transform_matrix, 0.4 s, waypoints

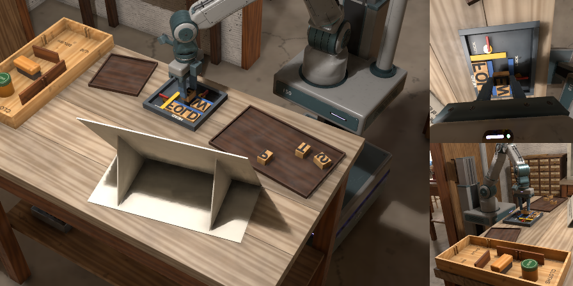R 517 -199 66, 0 0 -100, -100 -8 0, 37. Camera 1511 743 1224, -54 -45 -71, -63 77 -2
matrix: 0.077 -0.997 -0.003 0.517 -0.997 -0.077 0.004 -0.199 -0.005 0.003 -1.000 0.066; gripper: 0.037

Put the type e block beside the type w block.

matrix: 0.080 -0.997 -0.002 0.517 -0.997 -0.080 0.002 -0.198 -0.002 0.002 -1.000 0.063; gripper: 0.000
